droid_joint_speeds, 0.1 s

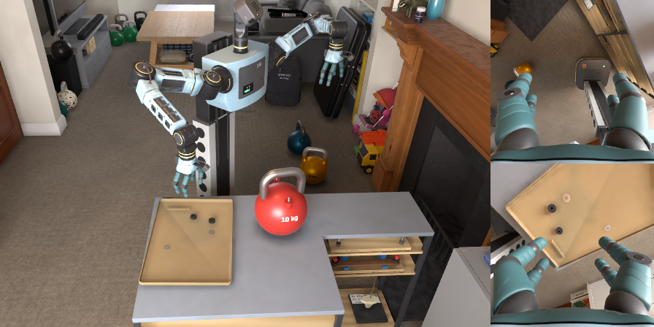R joints 60 128 -83 121 -82 67 -105, 217 -531 216, -1 1 -100, 13 -99 -1, 73, tips 19 -44 129, 19 45 130, -19 44 129, -19 -46 131. L joints 150 67 -125 120 119 -99 138, 366 272 426, 0 0 -100, 0 -100 0, 112, tips 19 66 131, 19 -66 131, -19 -66 131, -19 66 131. Torso joints 692. Base. Camera 1112 -1416 1158, -49 67 -56, 80 60 2

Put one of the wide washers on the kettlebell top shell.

[0.11, -0.52, -0.53, -0.83, -0.02, -0.37, 0.08, 0.60, 0.000, 0.046, -0.039, 0.000, -0.056, -0.052, 0.000, -0.045, -0.036, 0.000, 0.057, -0.050, 0.00, 0.00, 0.00, 0.01, 0.00, 0.01, 0.00, 0.00, 0.000, 0.000, 0.000, 0.000, 0.000, 0.000, 0.000, 0.000, 0.000, 0.000, 0.000, 0.000, 0.003, 0.000, 0.000, 0.00]
